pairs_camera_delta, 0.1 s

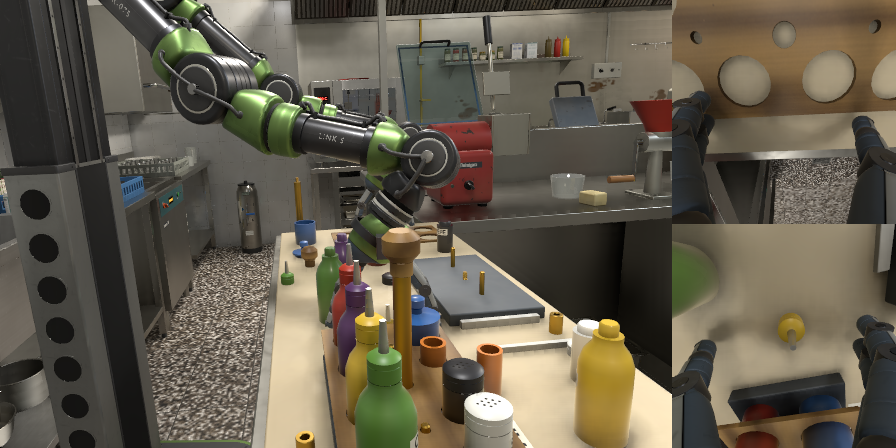R 68 135 691, 5 97 23, 100 -4 -6, 126, tips 0 -75 146, 12 74 147, -12 74 147. L 129 -9 1291, 5 97 23, -100 4 6, 126, tips 0 75 145, 12 -74 147, -12 -74 147. Base. Camera 1238, -5 -97 -23

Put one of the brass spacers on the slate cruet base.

R: position x=-1 y=-1 z=+0 thumb thumb_x=+0 thumb_y=+1 thumb_z=+0 index index_x=+0 index_y=-1 index_z=+0 middle middle_x=+0 middle_y=-1 middle_z=+0 | L: position x=+0 y=+0 z=+0
